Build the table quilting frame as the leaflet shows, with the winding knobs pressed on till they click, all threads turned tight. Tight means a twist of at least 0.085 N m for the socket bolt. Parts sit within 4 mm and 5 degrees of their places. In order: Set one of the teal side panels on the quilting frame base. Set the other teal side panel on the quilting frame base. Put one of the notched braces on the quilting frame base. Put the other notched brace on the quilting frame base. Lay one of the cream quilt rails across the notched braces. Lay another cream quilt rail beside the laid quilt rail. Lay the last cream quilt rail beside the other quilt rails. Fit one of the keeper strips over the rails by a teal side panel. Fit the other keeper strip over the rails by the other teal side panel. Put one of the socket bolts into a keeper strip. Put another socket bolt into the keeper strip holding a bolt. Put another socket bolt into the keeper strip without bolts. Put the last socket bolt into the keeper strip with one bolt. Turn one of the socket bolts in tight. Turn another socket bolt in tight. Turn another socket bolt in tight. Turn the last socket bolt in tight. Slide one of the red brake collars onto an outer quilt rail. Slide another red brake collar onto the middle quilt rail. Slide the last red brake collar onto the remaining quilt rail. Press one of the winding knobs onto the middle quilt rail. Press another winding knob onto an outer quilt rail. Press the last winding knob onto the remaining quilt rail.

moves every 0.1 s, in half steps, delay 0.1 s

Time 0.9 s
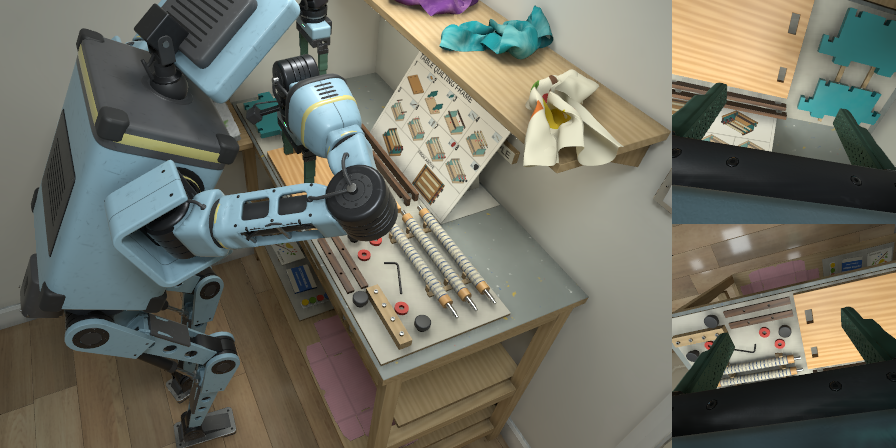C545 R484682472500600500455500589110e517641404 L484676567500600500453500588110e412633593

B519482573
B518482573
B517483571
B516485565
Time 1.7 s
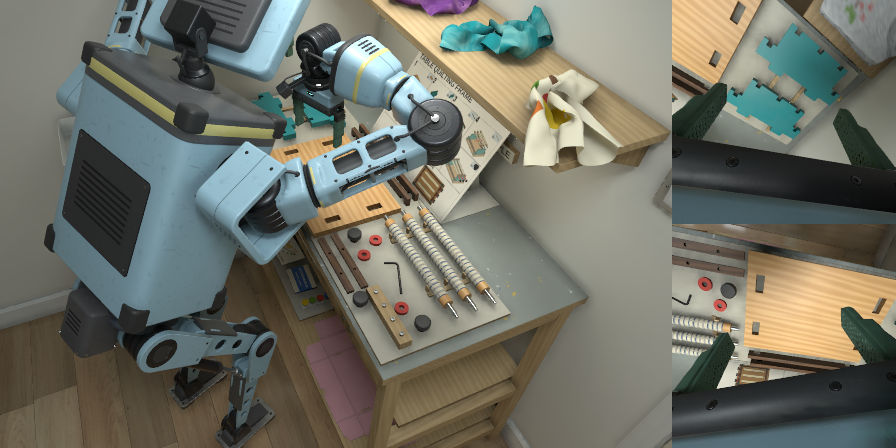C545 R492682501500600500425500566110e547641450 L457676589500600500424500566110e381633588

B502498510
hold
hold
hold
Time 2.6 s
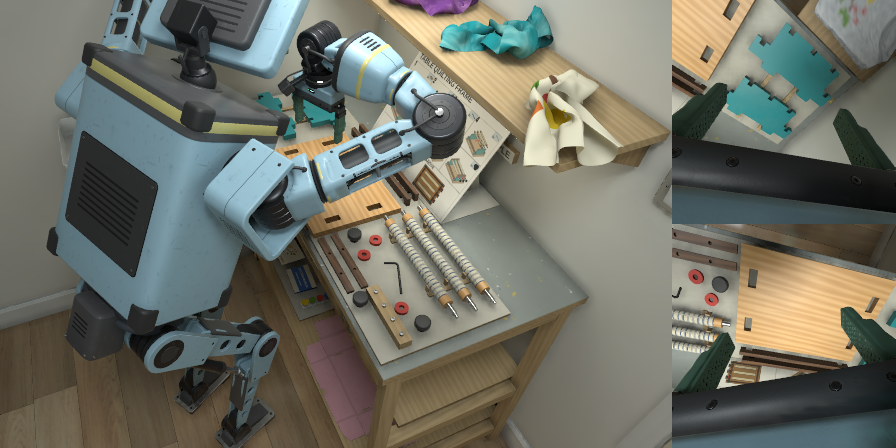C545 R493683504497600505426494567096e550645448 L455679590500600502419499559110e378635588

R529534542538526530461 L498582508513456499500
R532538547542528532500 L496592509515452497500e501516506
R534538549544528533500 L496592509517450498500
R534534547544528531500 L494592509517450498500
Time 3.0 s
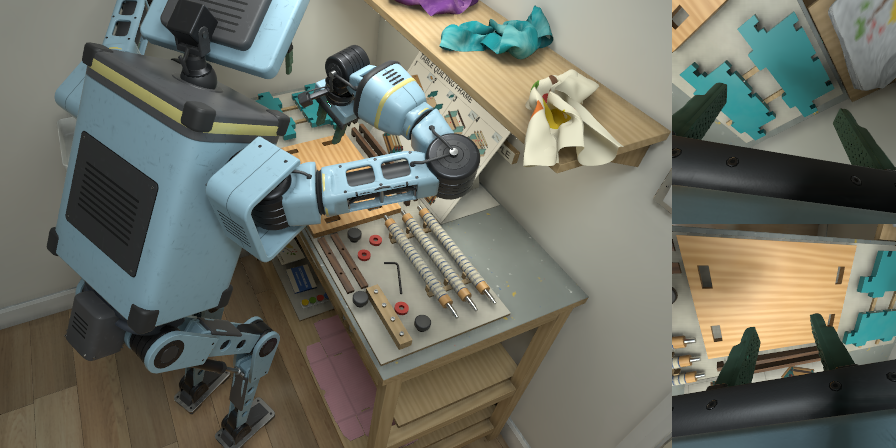C545 R499691514479591535446459574050e555660431 L455698592499599513404495529110e379639590

R531528542540526530500e499550426 L496594509517450498500
R525522533531520524500 L494594509517450498500
R518516521521514515500 L494592507517450498500
R508508510511508507500 L494590507515452497500
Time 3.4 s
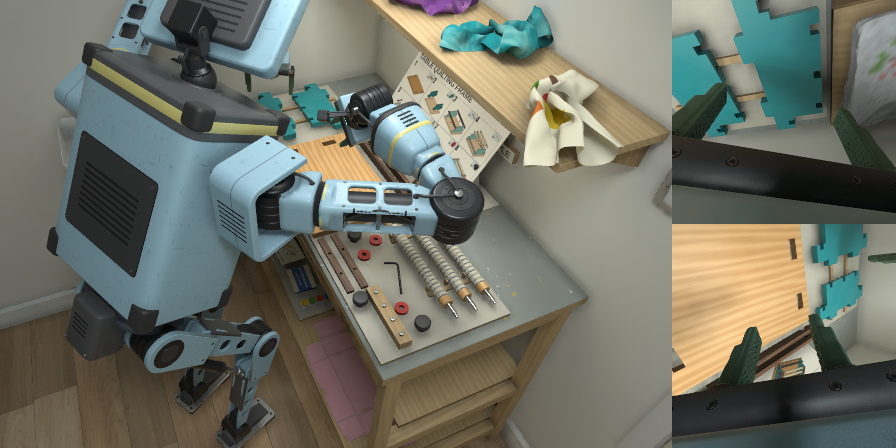C545 R506697522471574561469432567050e555669419 L453718594493597524401495490110e384646591

R503502505 L494582507515456497500
R500500502502500500500 L494564507513466497500e529522501
R500500500 L497544503509476498500
L500520500
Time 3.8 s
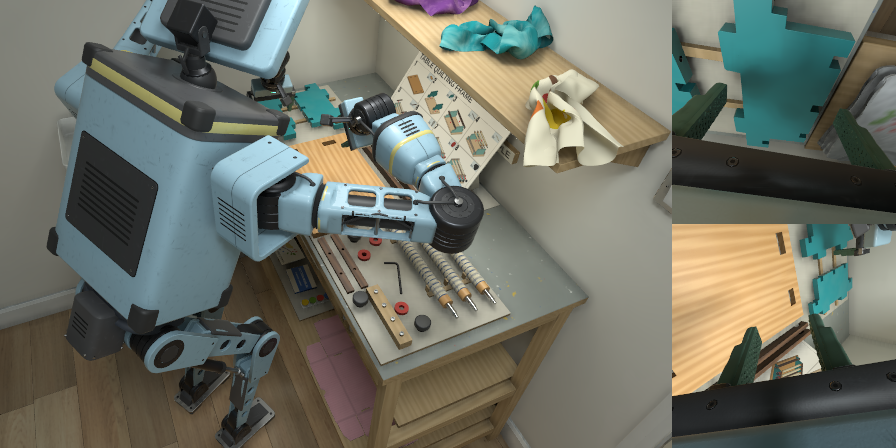C545 R506698523471571564472429565050e555669418 L452734595486594531408499461110e391651592

L500506500
hold
hold
L497512505
L494524509
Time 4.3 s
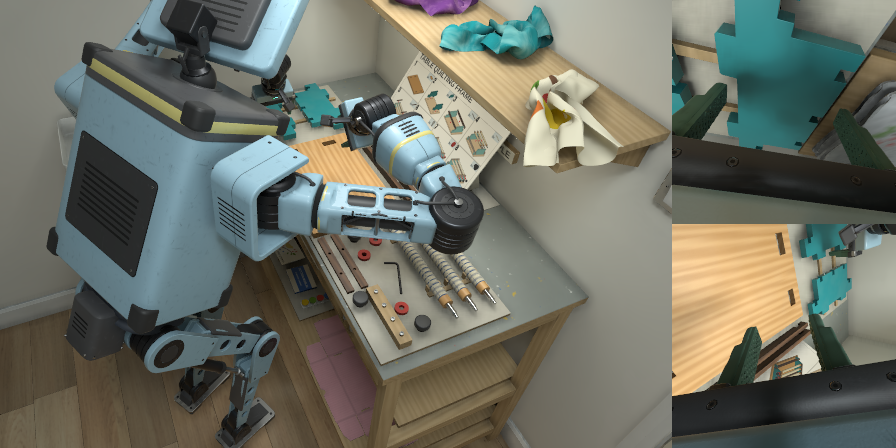C545 R507698523471571564472429565050e555669418 L452736596485594531409500459110e391653592

L494528509
L496522507
L497514505
L500504502500498498500
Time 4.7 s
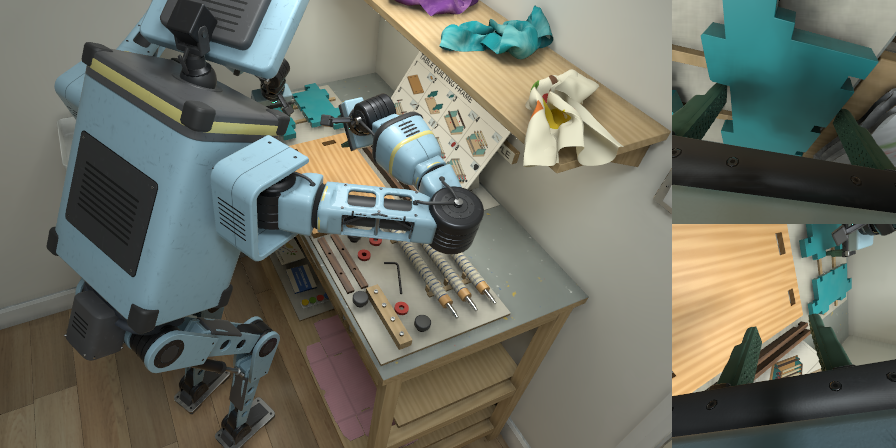C545 R507698523471571564472430565050e554669418 L451742597485594531409499459110e391655593

L500500500
L500500500500500500500
L500500500500500500460
L500500500500500500460
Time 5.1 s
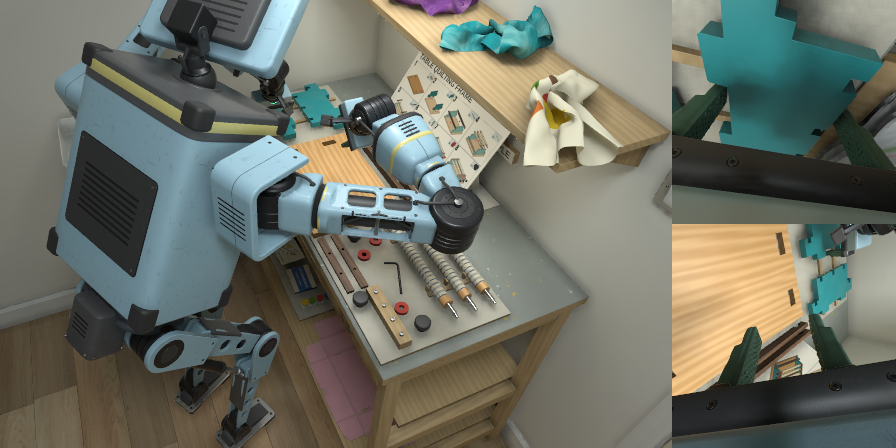C545 R507698523471571564472429565050e554669418 L451742598486594531409500458110e391655593

L500500500500500500460
L500500500500500500490
L500496500500500500490
L500476498500500500490
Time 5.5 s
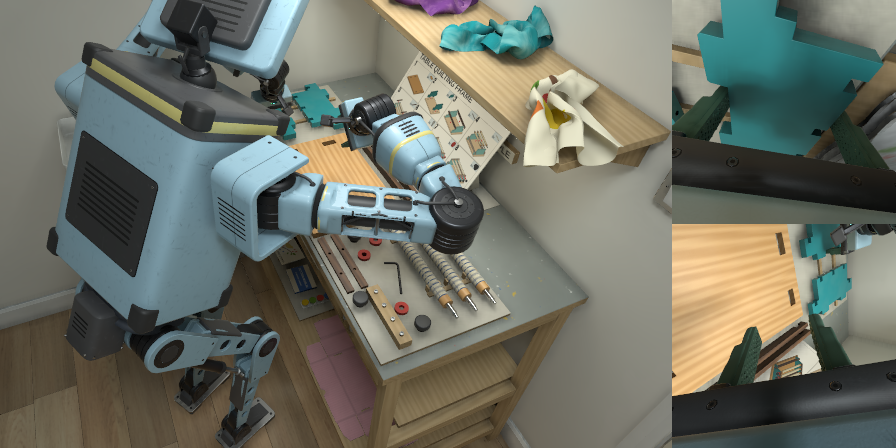C545 R507698523471571564472430565050e555669418 L451742597486594531409500458100e391655593

L505456495498498500500
L520448476491484496500
L537450455481470492500
L551452440474458490500e527488492
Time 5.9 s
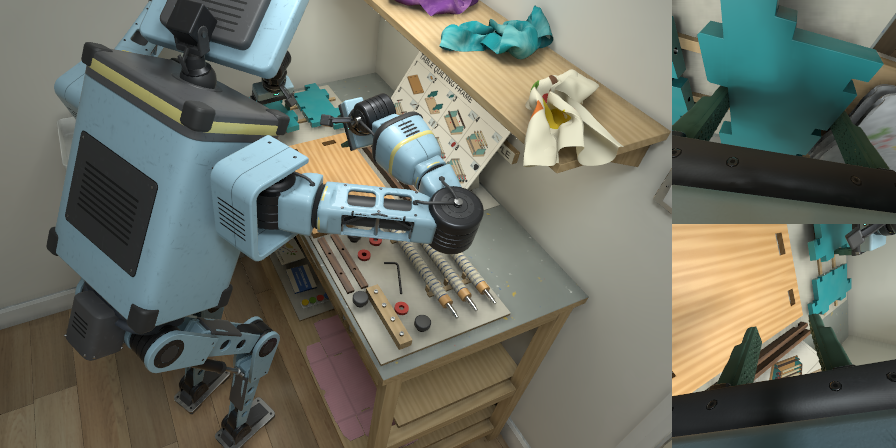C545 R506698523471571564472430565050e554669418 L455732592486596522415500448100e391652592

L557456431467452490500e537494490
L563460426466450494500e542500489
L563464422466448496500e542506489
L564472421465446502500e550516487
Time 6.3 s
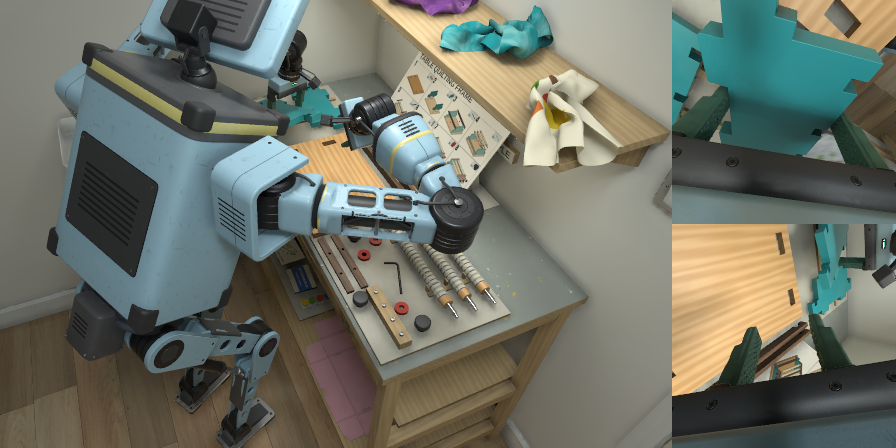C545 R507698523471571564472430565050e555669418 L468723576488599492441486421100e400652590

L566478419463446508500e557520483
L568482419462446512500e558524481
L568482419462448514500e552524479
L566480419463450518500
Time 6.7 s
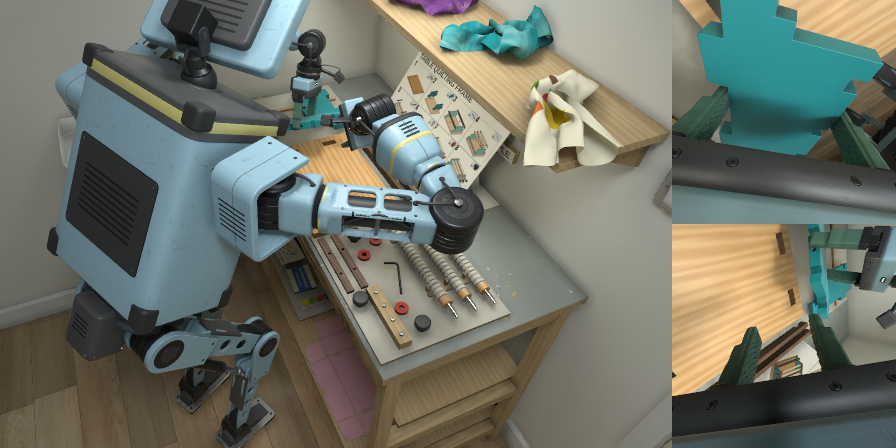C545 R507698523471571564472430565050e555669418 L483719559490591459479458412100e412657586

L566480421462452524500
L563482424463456526500
L560482430465460525500
L548484444473468520500
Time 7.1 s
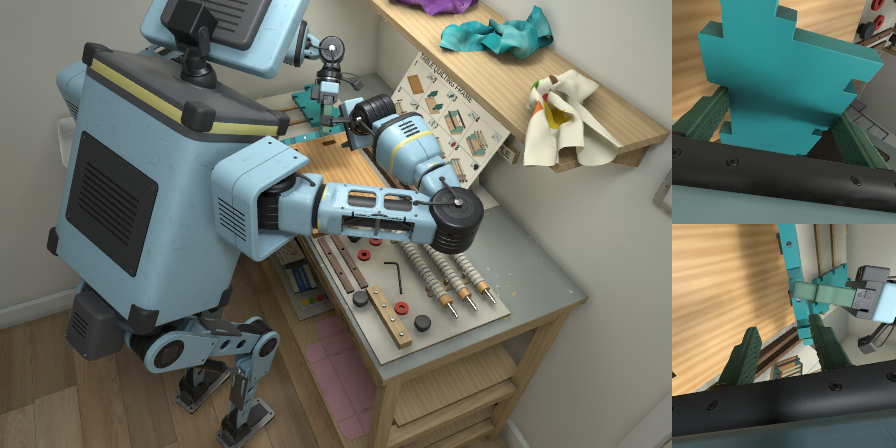C545 R507698523471571564472430565050e555669418 L497715542493574433518435426100e424664579

L534490461480478514500
L517494481490488508500
hold
hold
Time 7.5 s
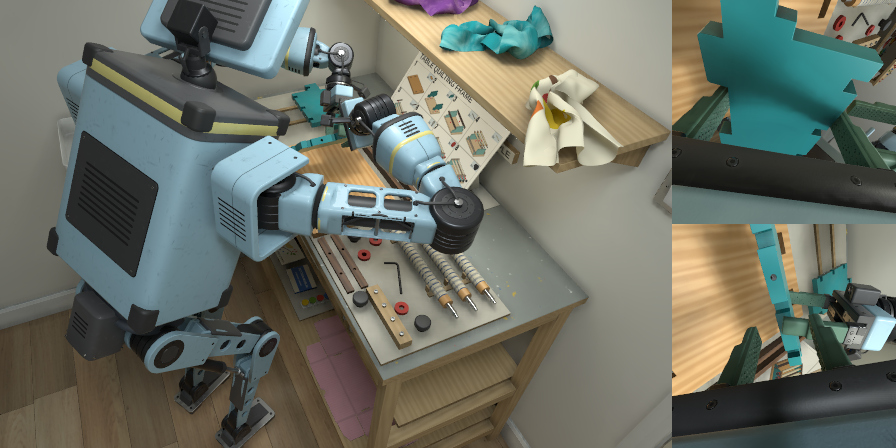C545 R507698523471571564472430565050e555669418 L502714537496567426530430435100e428667577

hold
R482512506
R466526513
R464534520 L500498500498500500500
R471538528
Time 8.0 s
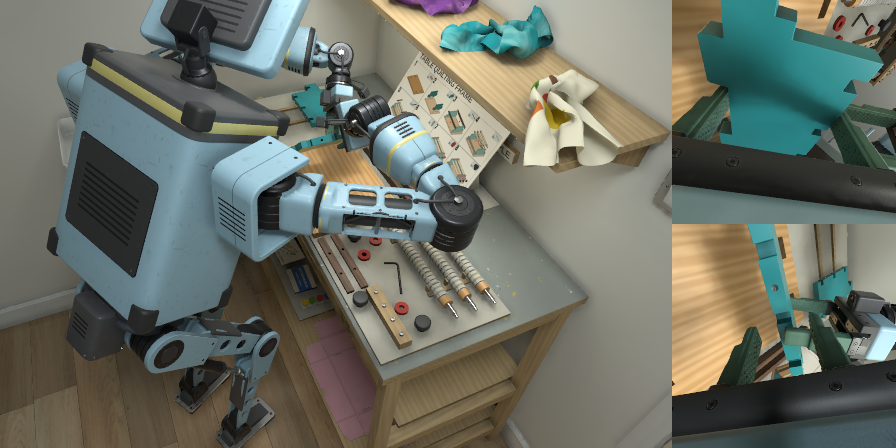C545 R502702525471571564472430565050e555671424 L502714537496567426530430435100e428667577

R479536528
R486528523
R495514513
R499504504e501494502
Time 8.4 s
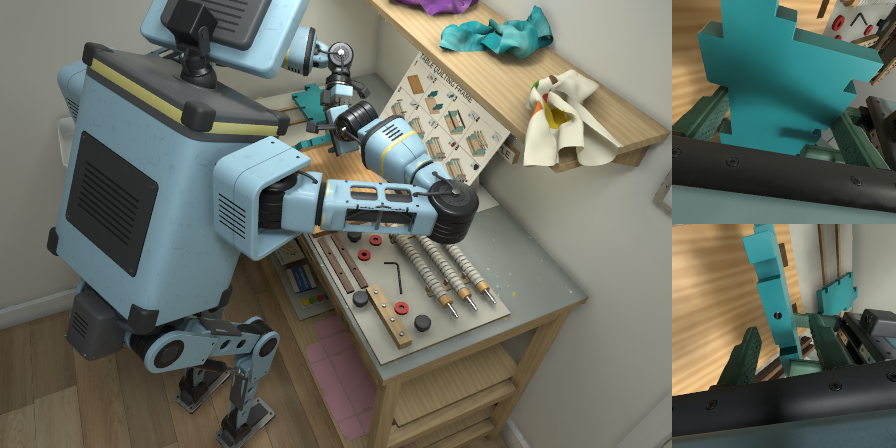C545 R498709530471571564472430565050e555675430 L502713537496567426530430435100e428667577

R500500500
hold
R500500500500502500460
R500500500500502500460
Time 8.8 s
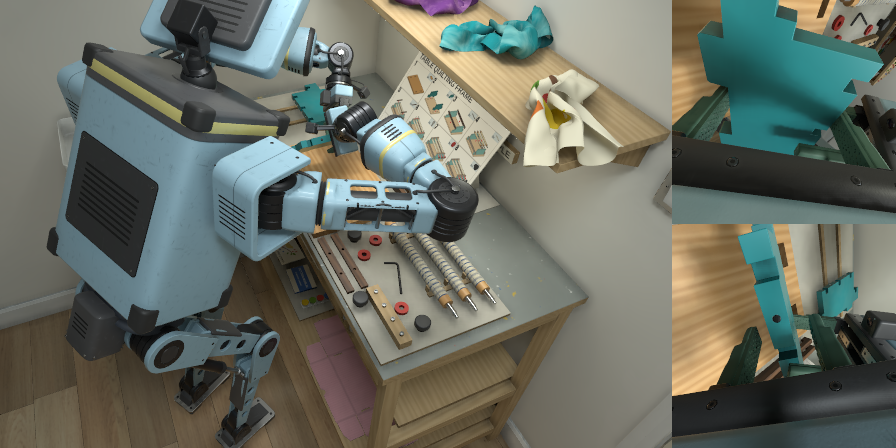C545 R498709531472571564472430565050e555674430 L502713536496567426530430435100e428667577

R500500500500500500460
R500500500500500500465
hold
hold
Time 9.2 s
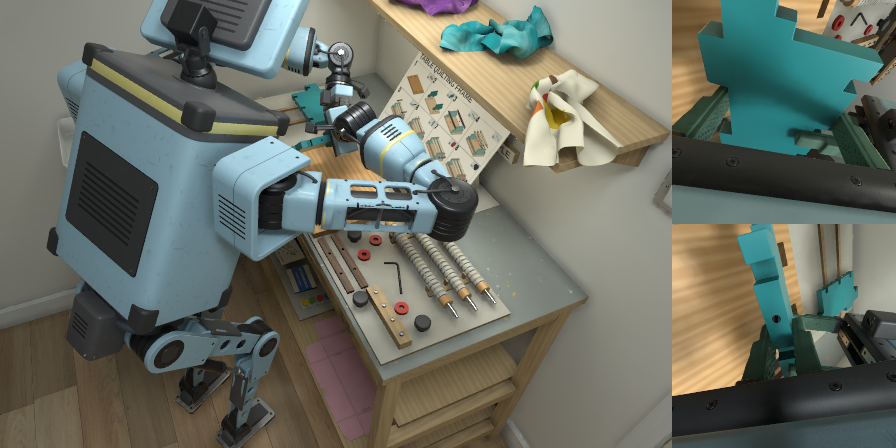C545 R498709531472571565472429565018e555674431 L502713536496567426530430435100e428667577

hold
hold
L500500500500500500510
hold
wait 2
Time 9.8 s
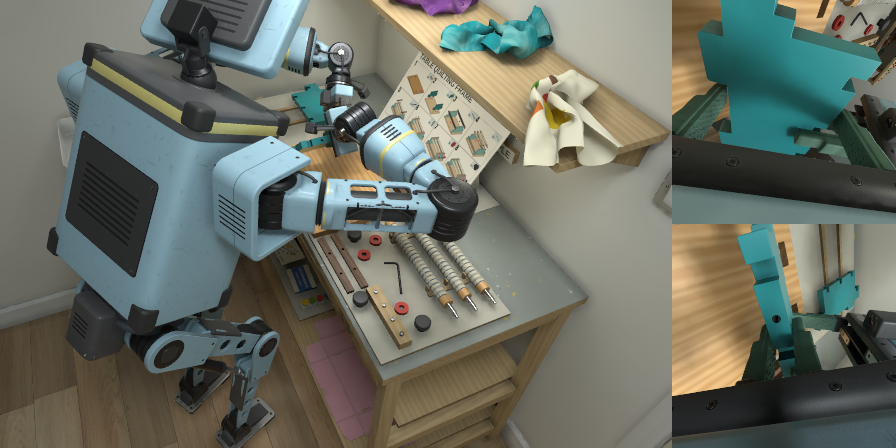C545 R498709531472571564472430566018e555674431 L502713536496567426530430435110e428667577

L500492510
L500478525
L500474543503504497500
L497484557510512492500
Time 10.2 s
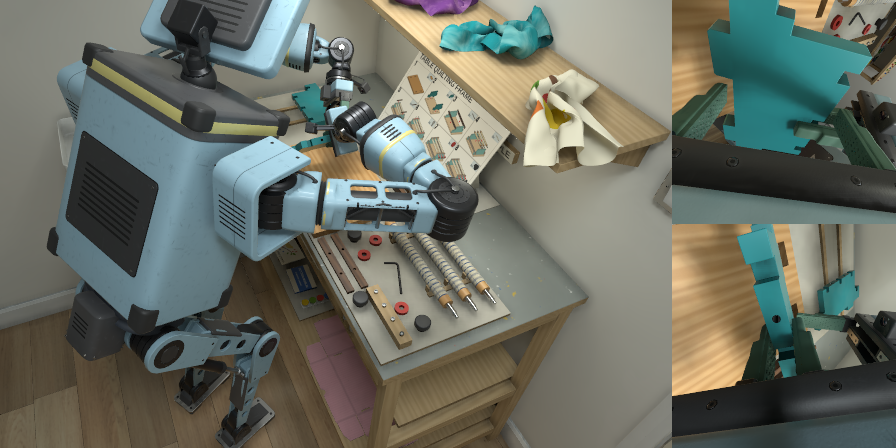C545 R498709531472571564472430566018e555674431 L502710542496567426528430434110e428665577

R506502485493500496500 L492504568522524485500
R516508459476500490500 L486526579532538477500
R529514429457500482500 L484540587539546472500
R539520404440500474500 L483544589541548473500e493482504
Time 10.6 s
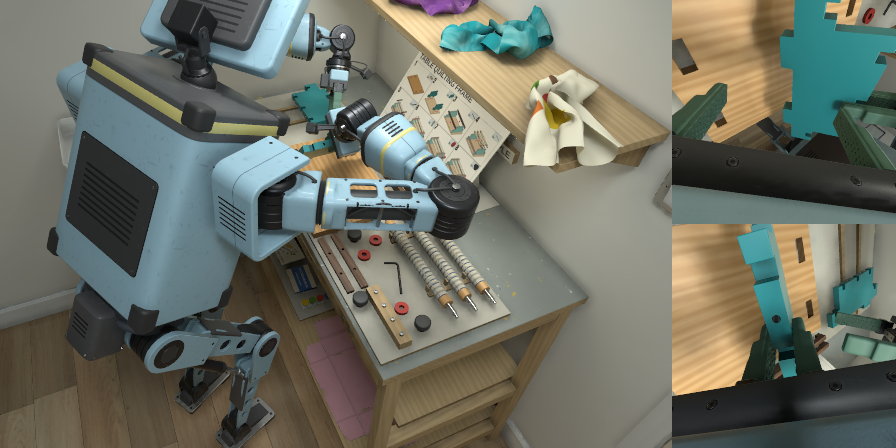C545 R501711522478583550468445577018e555670430 L500714559491583445499444417110e428662576

R544522391433500470500 L483542589540550477500e493482504
R546520390431498469500 L483540590539554482500e498490501
R541516403440498474500 L482540592538556486500e497496503
R530514427454500479500 L485540591540556489500e492494506
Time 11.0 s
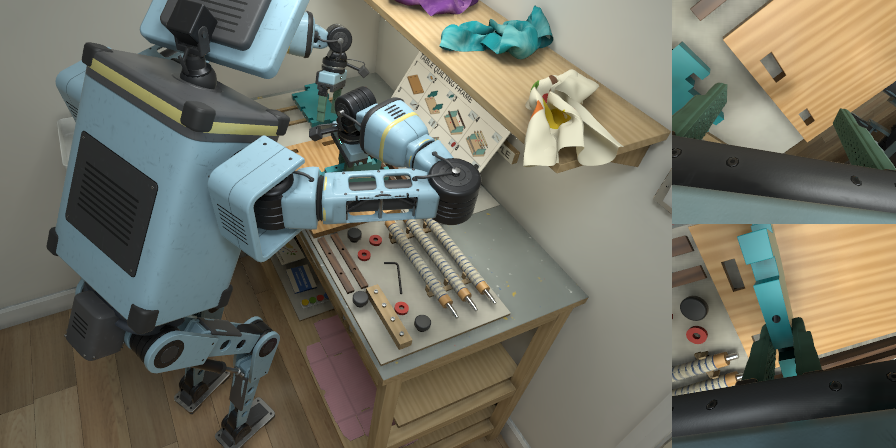C545 R511715499497600505460494591018e555663433 L496723579488596476457473414110e427660577

R519510453470500487500 L483538590538556495500e493494504
R509504480487500495500 L483536590539558501500
L485534589537556507500
L486534585535554508500
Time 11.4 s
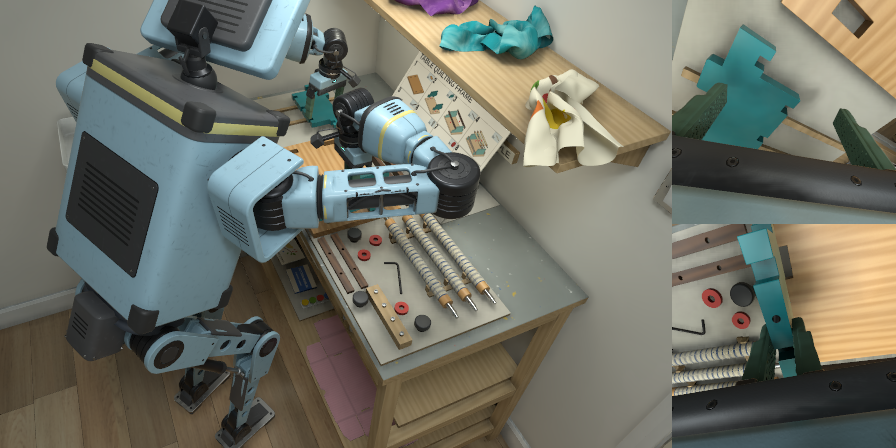C545 R513717493503600492460509591018e555662434 L492731599485598510424494436110e427660577

L487528571531546509500
L490520553523534507500
L497512532514522503500
L499506514
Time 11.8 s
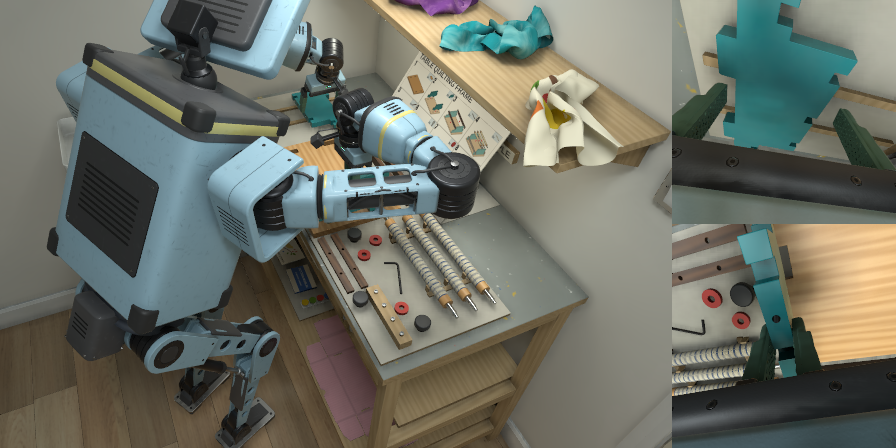C545 R513717493503600492460509591018e555662434 L490736611485594530409499458110e426661578

hold
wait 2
R500500502
R501502506
R500504510
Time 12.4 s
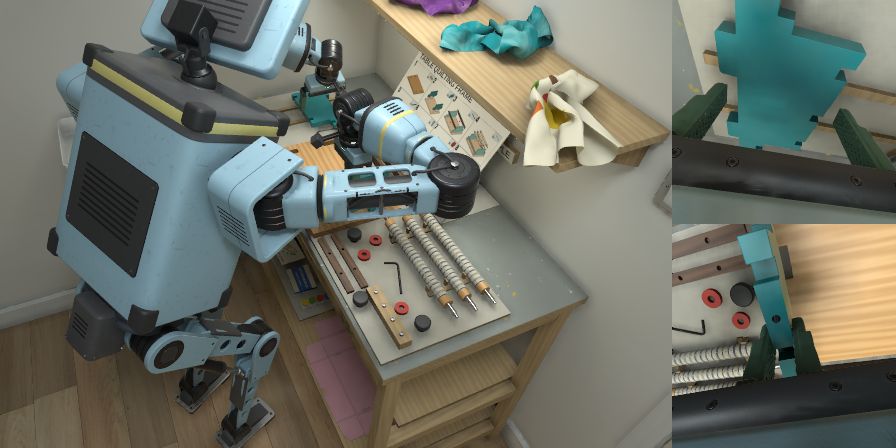C545 R513717494503600492460509591018e555663435 L490736611485594531409499459110e426661578

R500504510
R500504508
R499506504
R500506502
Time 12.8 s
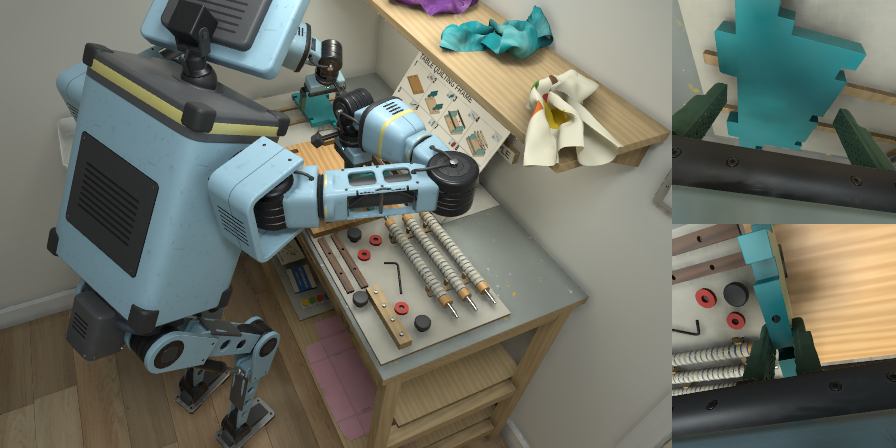C545 R513718496503600492460509591018e555663437 L490736611485594531409499459110e426661578

R500502502
R500500502
R500500502502500500500
R500502500506500501500
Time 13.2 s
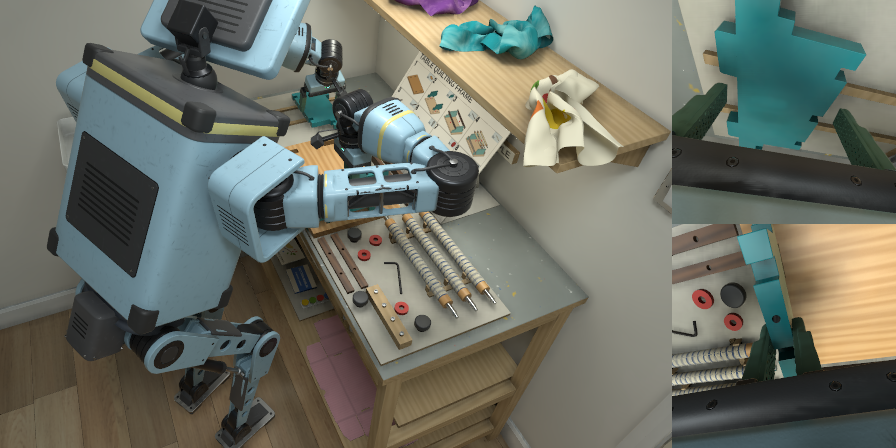C545 R513719496503600492460509591018e555664437 L490736611485594531409499459110e426661578

R501502496508500502500
R501502496508500502500
R501504496507500504500
R503506497505500503500
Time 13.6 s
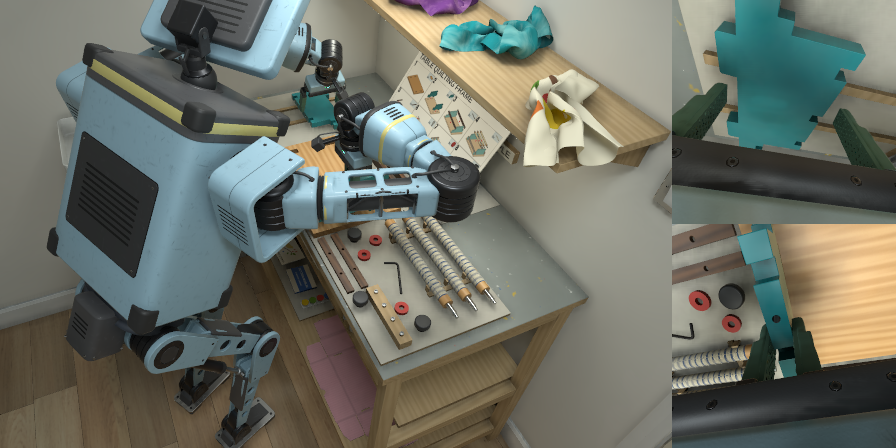C545 R513720495502600496460504592018e555665433 L490736611485594531409499459110e426661578

R502506499
R500506498502500500500
R500508498
R500508498502500500500
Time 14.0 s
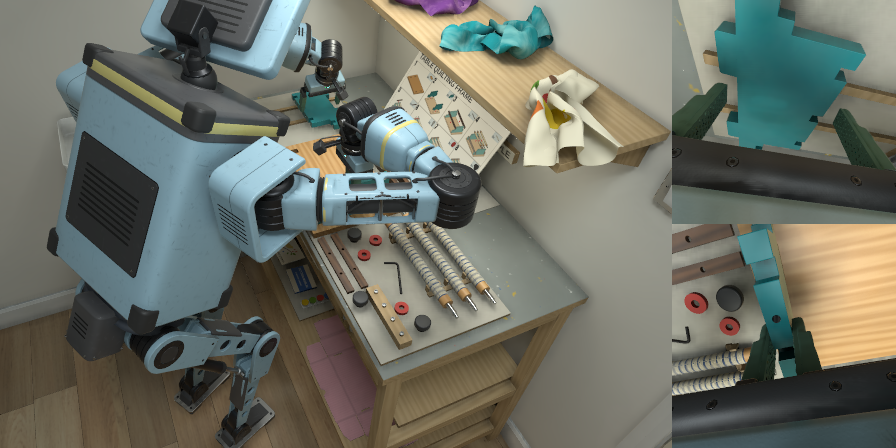C545 R514722494500600499460501592018e555666431 L490736611485594531409499459110e426661578

R500508498
R500506498
R500506500500500500500
L500500500
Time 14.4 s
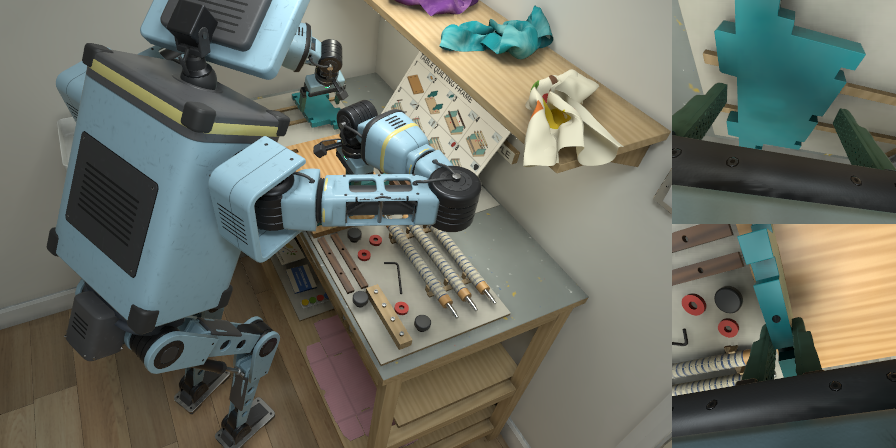C545 R514722494500600500460500592018e555666430 L490736611485594531409499459110e426661578

hold
hold
L497514503
L496526507
L496528509
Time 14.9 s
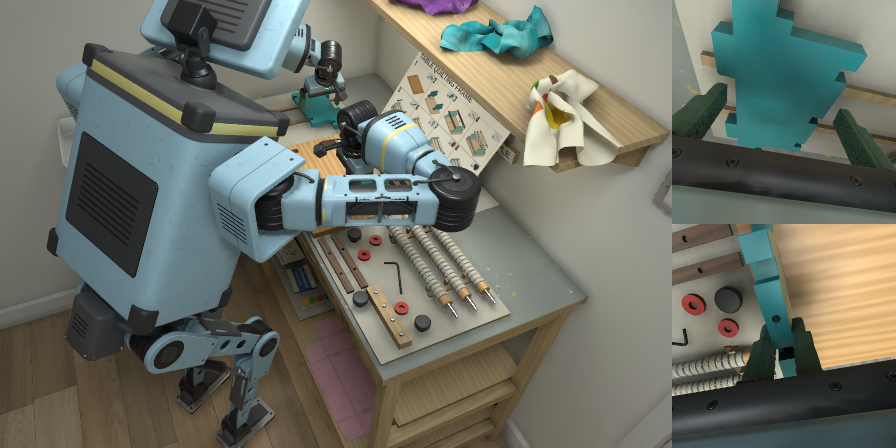C545 R514722494500600500460500592018e555666430 L489739612485594531409499459110e426663578

L496522507
L497514503502500500500
L500504502
hold
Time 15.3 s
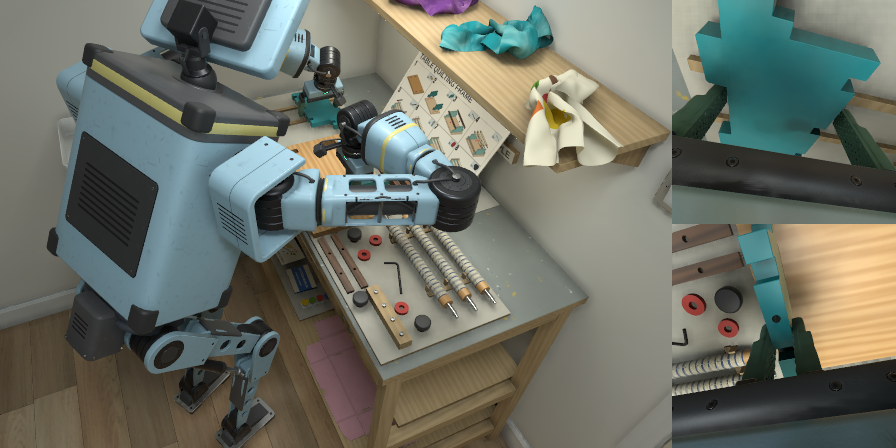C545 R514722494500600500460500592018e555666430 L489742613485594532409500459110e426665578

hold
R500500500
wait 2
L500500500
R500500500500500500532 L500500500500500500460
L500500500500500500460
